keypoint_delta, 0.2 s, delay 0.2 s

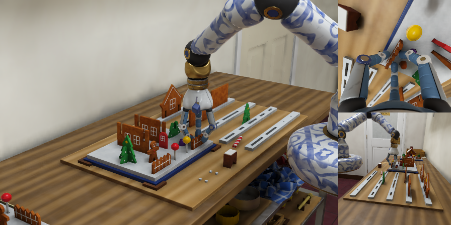R 92 554 1322, 3 100 -3, -81 4 58, 25, tips 0 -21 147, 17 10 146, -18 10 146. Camera 1397, 0 34 94, 100 -1 0

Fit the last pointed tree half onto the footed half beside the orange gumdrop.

R517460524510499495491500507t500495500i505503500m495503500
